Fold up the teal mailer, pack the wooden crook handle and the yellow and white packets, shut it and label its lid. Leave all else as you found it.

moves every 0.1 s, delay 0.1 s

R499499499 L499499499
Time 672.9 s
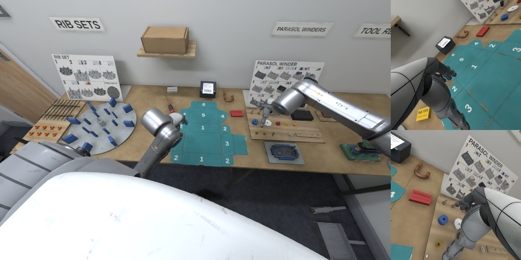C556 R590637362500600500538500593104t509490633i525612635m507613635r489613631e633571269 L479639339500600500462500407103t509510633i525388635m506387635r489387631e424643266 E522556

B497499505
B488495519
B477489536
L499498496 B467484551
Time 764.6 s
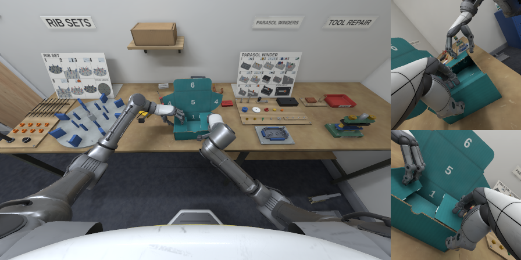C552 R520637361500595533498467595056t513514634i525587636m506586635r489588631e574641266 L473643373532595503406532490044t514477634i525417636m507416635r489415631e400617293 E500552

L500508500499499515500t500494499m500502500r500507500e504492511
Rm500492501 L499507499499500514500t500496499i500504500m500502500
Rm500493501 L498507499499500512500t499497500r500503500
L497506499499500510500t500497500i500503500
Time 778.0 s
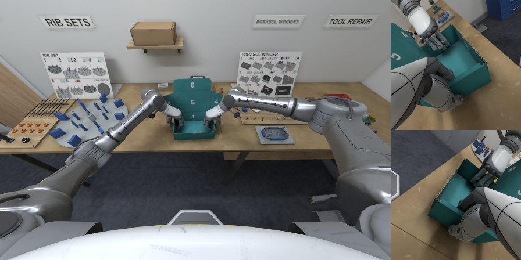C552 R524650371508600500400508497008t517539633i524563634m507563632r489564630e606573317 L469650373492600499401491490007t517460633i525437634m506436633r489435631e402610301 E500552

R500500499t500498499i500504500m500504500r500504500 Lt500503500i500496500m500496500r500496500
Rt498490501i500509501m500509502r500509501 Lt498511500i500490501m500490501r500493500
Rt498486501i500511501m500512502r500510501 Lt497515501i500486501m500485502r500491500
Rt498490501m500509502r500507501 Lt498511501i500486501
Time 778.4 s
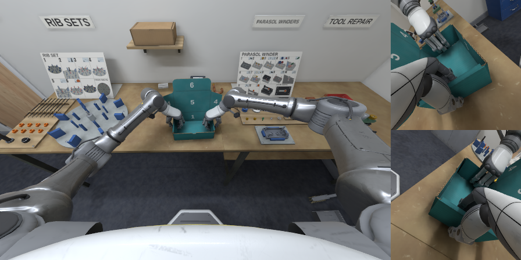C552 R524650371508600500400508497021t516533633i524570634m507570633r489571630e606573317 L469650372491600499401491490022t516467633i525429635m506428634r489429631e402611301 E500552

Rm500504501 Lt499504501i500494501m500496501r500496501
Rm500500501 L500499499i500501500m500501500r499497501
R501494499501500502500 L499494499500500498500t500499500i500505500m500503500
R503479499500501508500r500501500 L498479499501501492500m500503500
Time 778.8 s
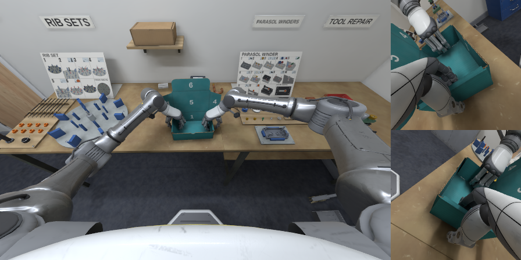C552 R524650371508600500400508497034t514525634i524575635m507576635r489575631e606573317 L469650372492600499401492490037t514475634i525422635m506421635r489423632e402610301 E500552

R505466498500501512500 L498466497502501488500r500501500
R505460500500500510500 L497460493501501490500
R507464502500500507500 L494464491500501493500
R512478503499500505500 L487479491500500495500
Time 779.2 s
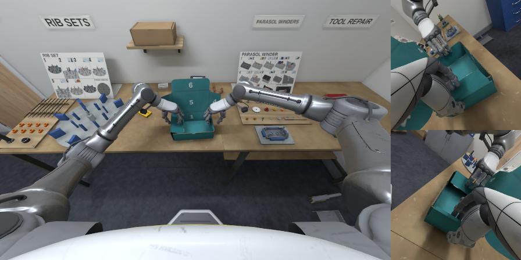C552 R526636371494600500400494498034t514525634i524576635m507576635r489577631e613570313 L469635371506600501401506491034t514475634i525424635m506424635r488423632e397609300 E500552

R515494503499500504500 L483495492500500496500e491504489
R511507502 L489507495
R504514500 L496514498
R500515499 L500515499
